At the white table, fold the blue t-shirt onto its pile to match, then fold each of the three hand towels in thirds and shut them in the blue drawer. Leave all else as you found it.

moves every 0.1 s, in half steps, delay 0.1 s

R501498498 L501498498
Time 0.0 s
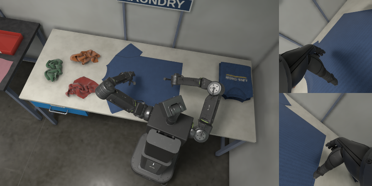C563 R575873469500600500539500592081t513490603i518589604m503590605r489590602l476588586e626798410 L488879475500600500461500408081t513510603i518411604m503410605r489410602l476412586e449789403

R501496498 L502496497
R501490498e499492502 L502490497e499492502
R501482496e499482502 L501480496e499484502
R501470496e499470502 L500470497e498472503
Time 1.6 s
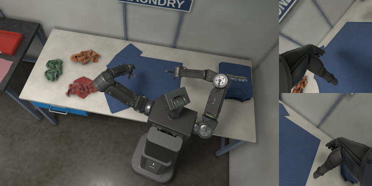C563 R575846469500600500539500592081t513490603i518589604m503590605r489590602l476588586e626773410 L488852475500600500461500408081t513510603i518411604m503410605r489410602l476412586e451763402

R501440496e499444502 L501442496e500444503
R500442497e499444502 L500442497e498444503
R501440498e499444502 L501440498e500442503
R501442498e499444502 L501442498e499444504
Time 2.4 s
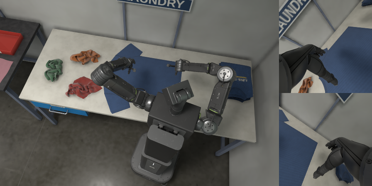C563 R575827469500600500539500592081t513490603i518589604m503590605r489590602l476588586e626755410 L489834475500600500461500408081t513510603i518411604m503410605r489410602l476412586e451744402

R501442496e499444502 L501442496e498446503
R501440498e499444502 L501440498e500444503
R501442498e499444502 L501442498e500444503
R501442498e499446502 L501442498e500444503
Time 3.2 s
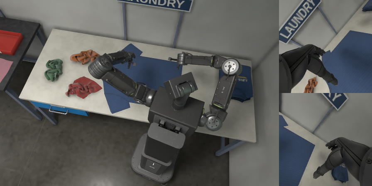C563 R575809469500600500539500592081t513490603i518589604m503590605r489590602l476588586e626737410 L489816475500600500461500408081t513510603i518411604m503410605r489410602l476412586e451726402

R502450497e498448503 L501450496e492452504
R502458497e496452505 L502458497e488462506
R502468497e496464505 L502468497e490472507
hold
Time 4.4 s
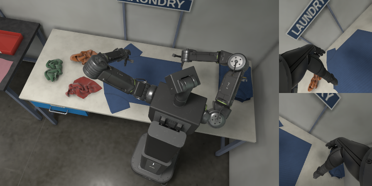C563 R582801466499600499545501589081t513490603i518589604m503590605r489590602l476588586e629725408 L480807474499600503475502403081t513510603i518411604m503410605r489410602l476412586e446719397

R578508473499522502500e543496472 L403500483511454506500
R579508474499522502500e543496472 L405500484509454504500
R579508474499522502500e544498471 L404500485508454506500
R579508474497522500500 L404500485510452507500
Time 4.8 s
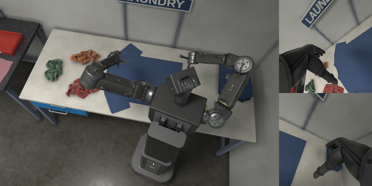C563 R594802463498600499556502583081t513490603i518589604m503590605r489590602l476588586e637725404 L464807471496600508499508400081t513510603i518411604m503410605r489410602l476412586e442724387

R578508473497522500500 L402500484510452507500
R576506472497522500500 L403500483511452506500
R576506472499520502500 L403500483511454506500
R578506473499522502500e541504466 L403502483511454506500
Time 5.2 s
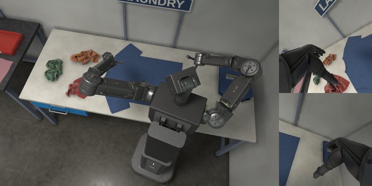C563 R606804459497600498565503576081t513490603i518589604m503590605r489590602l476588586e644725399 L449808469490599511524513404081t513510603i518411604m503410605r489410602l476412586e440729380

R578508473499522502500e539504464 L402500484510454507500
R578508473497522500500e536504465 L402500484510454507500
R576508472497522500500e538506463 L402500484508452506500
R576508472497522500500e538508463 L403500483509452504500
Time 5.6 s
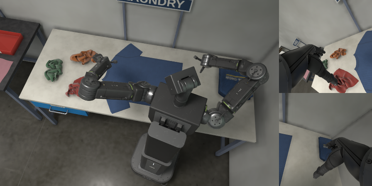C563 R618805455496600498574505567081t513490603i518589604m503590605r489590602l476588586e651726393 L433808467485598513546519414081t513510603i518411604m503410605r489410602l476412586e438733375

R578508473499522502500e536508462 L405500484511452506500
R578508473499522502500 L403500483510454507500
R578508473499522502500 L404500485510454507500
R576506472499522502500 L402500484510454507500
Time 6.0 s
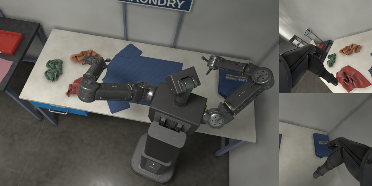C563 R630807452494600497581506558081t513490603i518589604m503590605r489590602l476588586e657727387 L418808465479597514566525429081t513510603i518411604m503410605r489410602l476412586e437737374

R578508473499522502500 L404500485511454506500
R578508473497522500500 L404500485511454506500
R578508473497522500500e526512462 L404500485511452506500
R576508472497522500500e523510462 L402500484510452507500
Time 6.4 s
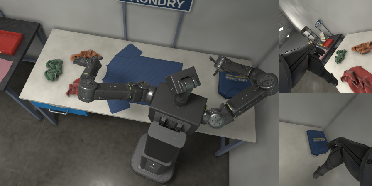C563 R643808448493600497588508548081t513490603i518589604m503590605r489590602l476588586e663730381 L402809463473595513581530449081t513510603i518411604m503410605r489410602l476412586e435740376

R573508472499520502500e522510464 L409500485508454506500
R553504479 L434498488506468505500
R532502487500508500500 L463498492
L486498495
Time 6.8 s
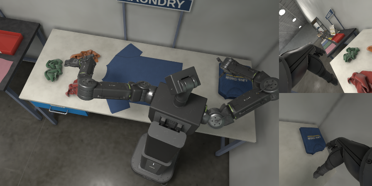C563 R653809445492600497592509539081t513490603i518589604m503590605r489590602l476588586e667732375 L389809461468594511589533469081t513510603i518411604m503410605r489410602l476412586e433743380

hold
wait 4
R501498496 L502496494
R502498494
hold
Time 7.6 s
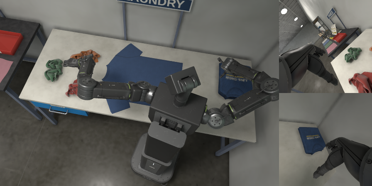C563 R654809444492600497592509538081t513490603i518589604m503590605r489590602l476588586e667732374 L388809461467594510589534471081t513510603i518411604m503410605r489410602l476412586e433743381

L501496496
hold
hold
L489496464500488500500
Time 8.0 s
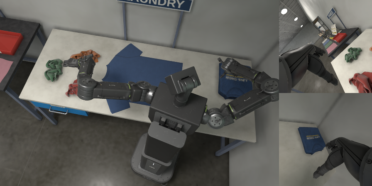C563 R654809444492600497592509538081t513490603i518589604m503590605r489590602l476588586e667732374 L387809460467594510589534471081t513510603i518411604m503410605r489410602l476412586e433743381

L479494432500476500500
L470490403500468500500
L467488393502464501500
L467488390500464500500
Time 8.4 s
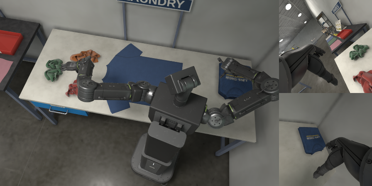C563 R654809444492600497592509538081t513490603i518589604m503590605r489590602l476588586e667732374 L384808451466594507592534482081t513510603i518411604m503410605r489410602l476412586e434742377

L466490392500464500500
L465490394500464500500
L465490394500464500500
L465488394500464500500
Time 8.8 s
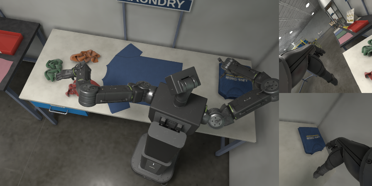C563 R654809444492600497592509538081t513490603i518589604m503590605r489590602l476588586e667732374 L379807434466594500594534500081t513510603i518411604m503410605r489410602l476412586e437739370

L466490392500464500500
L466490392500464500500e519474482
L466490392498464499500e520468490
L466488392498462499500e520464497
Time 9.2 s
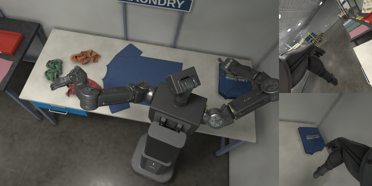C563 R654809444492600497592509538081t513490603i518589604m503590605r489590602l476588586e667732374 L373805417466594494592534519081t513510603i518411604m503410605r489410602l476412586e440737364

L467488393498464499500e520458507
L482488394499464502500e526430535
L500490393499466502500e536406569
L515488394499468502500e543400589
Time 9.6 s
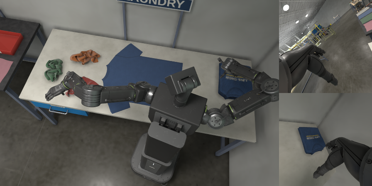C563 R654809444492600497592509538081t513490603i518589604m503590605r489590602l476588586e667732374 L369804400469594487587534537081t513510603i518411604m503410605r489410602l476412586e443730365

L521486391500468500500e543416589
L524486391500468500500e537438578
L524486391500466500500e529456562
L521488391500468500500e520470547
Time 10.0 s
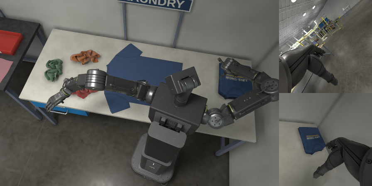C563 R654809444492600497592509538081t513490603i518589604m503590605r489590602l476588586e667732374 L372803383471594482579534551081t513510603i518411604m503410605r489410602l476412586e449716378

L521490391498468499500e515480536
L521490391498468499500e510486537
L523490392498468499500e505492546
L523490392498468499500e499498554
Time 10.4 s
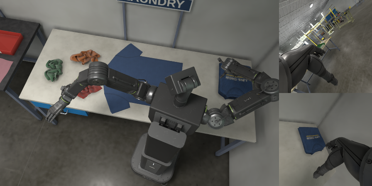C563 R654809444492600497592509538081t513490603i518589604m503590605r489590602l476588586e667732374 L376801363475594477567534566081t513510603i518411604m503410605r489410602l476412586e453711386

L523490392498468499500e493508557
L523490392500468500500e488516556
L519490397500470500500e483522550
L513492425500478500500e485518536
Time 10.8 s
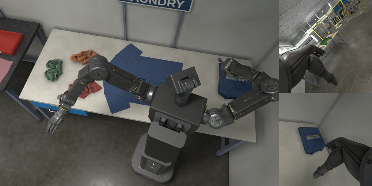C563 R654809444492600497592509538081t513490603i518589604m503590605r489590602l476588586e667732374 L380800349479594473557534575081t513510603i518411604m503410605r489410602l476412586e452712392

L508494456
hold
hold
hold
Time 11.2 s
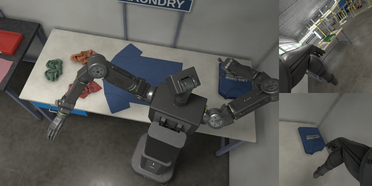C563 R654809444492600497592509538081t513490603i518589604m503590605r489590602l476588586e667732374 L381799341481594472551534579081t513510603i518411604m503410605r489410602l476412586e450714397

hold
hold
hold
L500502497
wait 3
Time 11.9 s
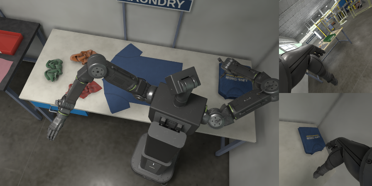C563 R654809444492600497592509538081t513490603i518589604m503590605r489590602l476588586e667732374 L381799341482594472551534579081t513510603i518411604m503410605r489410602l476412586e450715397

hold
Le495514534
Le489528564
Le485542586
Le485548586
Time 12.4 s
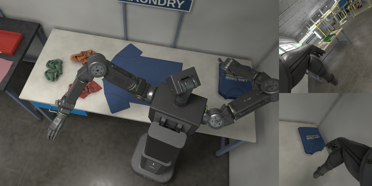C563 R654809444492600497592509538081t513490603i518589604m503590605r489590602l476588586e667732374 L381799341482594472551534579081t513510603i518411604m503410605r489410602l476412586e449716401

R498504499 L502506504500502497500e484566595
R495514496 L501520506500514497500e475614616
R492524494 L499532504499528494500e471646616
R490534493501500498500 L500542500499538494500
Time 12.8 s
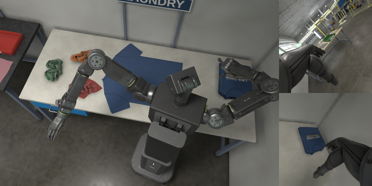C563 R654810444492600497592509538081t513490603i518589604m503590605r489590602l476588586e667732374 L381800343483594472553533578081t513510603i518411604m503410605r489410602l476412586e446726416

R488538493 L501546498500542493500
R487540490 L502550497500544493500
R486540489501500498500 L503552500502546491500
R487540488 L503552502502546491500
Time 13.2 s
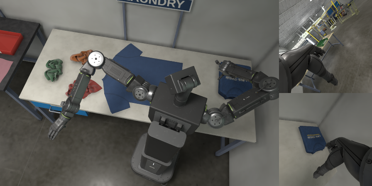C563 R652815444493600497592508538081t513490603i518589604m503590605r489590602l476588586e667734377 L381808344481595476570531565081t513510603i518411604m503410605r489410602l476412586e442747427

R487542490501500498500 L502552507502546491500
R488542493501500498500 L501552508500546493500
R488542493e492514527 L501554508500546493500
R486540492501500498500 L502554507502546491500
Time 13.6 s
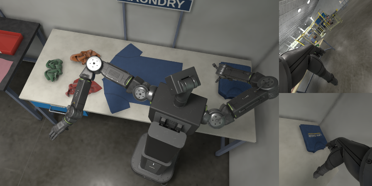C563 R650822442494600498592507538081t513490603i518589604m503590605r489590602l476588586e667737380 L381816345480596481585526545081t513510603i518411604m503410605r489410602l476412586e439755424

R487540490 L502554507502546491500
R487540490501500498500 L502554507502546491500
R487540490501500498500 L502552507502546491500
R487542490501500498500 L502552507502546491500
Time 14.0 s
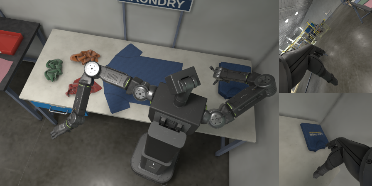C563 R647829441495600498592506538081t513490603i518589604m503590605r489590602l476588586e666740384 L381825347481597486595522522081t513510603i518411604m503410605r489410602l476412586e435761420

R486542492501500498500 L501552508503546490500
R486540492501500498500 L501554508501546488500
R486540492501500498500 L501554506500544490500
R489540492 L501554506502544491500
